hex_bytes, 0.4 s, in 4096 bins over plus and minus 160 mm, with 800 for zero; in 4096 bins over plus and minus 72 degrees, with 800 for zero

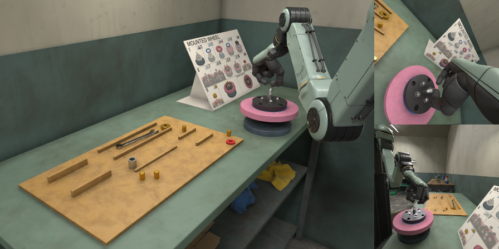R 286 339 1088, 29 95 14, -56 5 83, 6, tips 22 38 129, 24 74 131, 8 52 89, -14 48 80. Base. Camera 493, 0 41 91, 100 0 0

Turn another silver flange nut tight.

90389E8EA7F56F274EF2D800800800800800800800800800800800800800800800
